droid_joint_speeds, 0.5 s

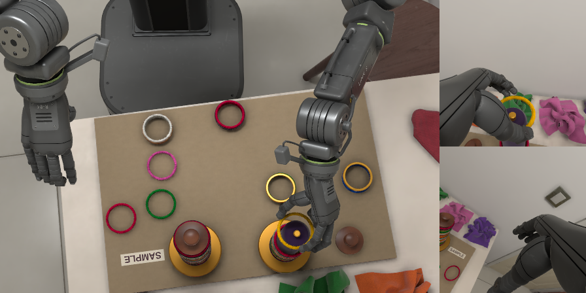R joints 132 28 -115 96 -88 67 -113, 563 -80 468, 0 0 -100, 100 0 0, 81, tips 13 -10 103, 18 89 104, 3 90 105, -11 90 102, -24 88 86. L joints 41 44 -36 94 32 -56 81, 661 259 254, 40 -49 -78, -81 -58 -6, 56, tips 14 -6 105, 20 -72 106, 5 -77 106, -8 -35 50, -18 -34 45. Torso joints 798. Camera 802 122 1370, -25 1 -97, 2 100 1

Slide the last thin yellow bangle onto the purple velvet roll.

[0.00, 0.00, 0.00, 0.00, 0.00, 0.00, 0.00, 0.00, 0.000, 0.000, 0.000, 0.000, 0.000, 0.000, 0.000, 0.000, 0.000, 0.000, 0.000, 0.000, 0.000, 0.000, 0.000, 0.01, -0.01, 0.00, -0.01, -0.01, -0.01, 0.00, 0.48, 0.000, 0.000, 0.000, 0.000, 0.000, 0.000, 0.000, 0.000, 0.000, 0.000, 0.000, 0.000, 0.000, 0.000, 0.000, 0.000]
